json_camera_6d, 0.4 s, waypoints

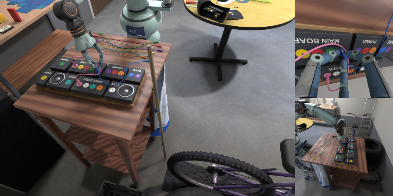R -247 -164 843, 30 73 61, 73 23 -64, 19, tips 0 -21 149, 14 8 147, -14 8 147. Base. Camera 1478, -5 -63 -77
{"arm": {"position": [-0.247, -0.164, 0.843], "rotation": [0.609, -0.639, 0.470, 0.735, 0.231, -0.638], "gripper": 0.019, "thumb": [0.000, -0.021, 0.149], "index": [0.014, 0.008, 0.147], "middle": [-0.014, 0.008, 0.147]}, "base": [0.000, 0.000, 0.000]}

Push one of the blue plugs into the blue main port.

{"arm": {"position": [-0.245, -0.166, 0.837], "rotation": [0.610, -0.635, 0.474, 0.765, 0.314, -0.563], "gripper": 0.016, "thumb": [0.000, -0.017, 0.147], "index": [0.014, 0.008, 0.147], "middle": [-0.013, 0.009, 0.147]}, "base": [0.000, 0.000, 0.000]}
